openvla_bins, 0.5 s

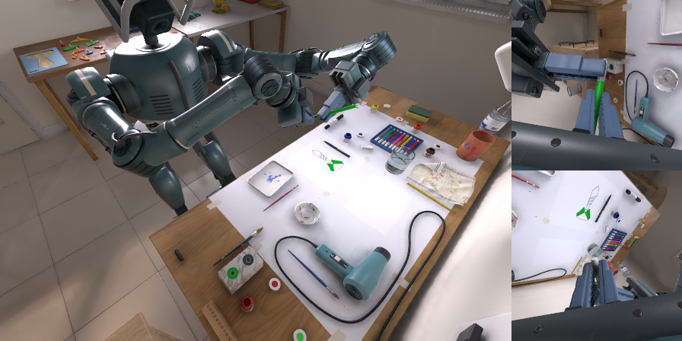R 136 -136 601, 59 19 78, -2 -97 24, 8. L 172 -138 582, -63 77 5, 59 44 68, 7. Base. Camera 674, 0 -66 -75

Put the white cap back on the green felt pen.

128 128 128 128 128 128 0 139 126 120 128 128 128 0 128 128 128
